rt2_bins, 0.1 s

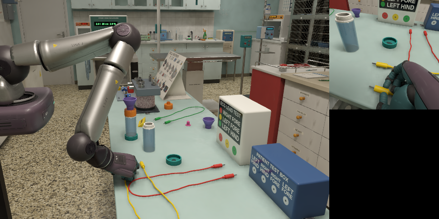R 378 -66 -2, -1 54 -84, 100 1 0, 1, tips 18 35 106, 18 58 107, 7 43 73, -10 40 65, -21 39 59. Base. Camera 346 -882 486, 20 93 -31, 98 -21 0

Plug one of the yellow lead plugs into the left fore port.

0 128 128 128 128 128 128 254 128 128 128 128 128 128 128 128 127 128 128 127 128 129 127 128 128 128
